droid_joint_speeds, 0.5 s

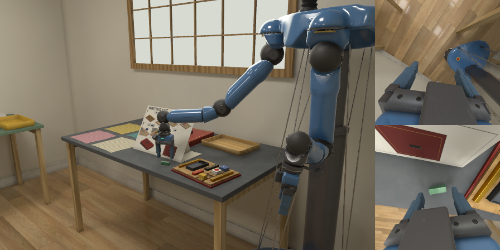R joints 19 36 51 0 -87 102, 606 -398 52, 0 1 -100, -85 53 1, 70. L joints 43 -12 128 9 -113 -67, 305 377 124, 14 -8 -99, -47 -88 1, 94. Torso joints 738. Base. Camera 814 1274 654, -19 -95 -25, -98 20 -2

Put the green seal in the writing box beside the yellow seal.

[-0.01, 0.00, -0.06, -0.02, 0.06, -0.01, 0.26, 0.00, 0.00, 0.00, 0.00, 0.00, 0.00, 0.00, 0.000, 0.000, 0.000, 0.000]
